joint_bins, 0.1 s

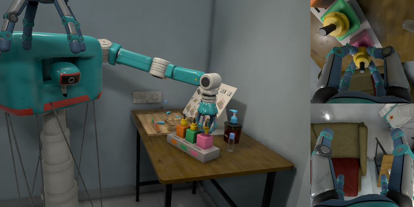R joints 110 63 -83 71 -68 106 123, 513 -319 1216, 0 0 -100, 0 100 0, 126, tips 0 -73 123, 72 0 123, 0 72 123, -72 0 123. L joints 68 37 -54 44 -108 87 96, 610 325 872, 0 0 -100, 20 98 0, 26, tips 0 20 123, 20 0 123, 0 -20 122, -20 0 123. Torso joints 459. Base. Camera 895 -562 1222, -51 82 -26, 84 53 3

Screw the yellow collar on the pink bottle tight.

128 128 128 127 128 128 128 255 128 128 128 128 128 128 128 128 128 128 128 128 129 128 126 127 130 126 96 24 128 128 128 128 128 128 128 128 128 128 128 128 128 128 128 128
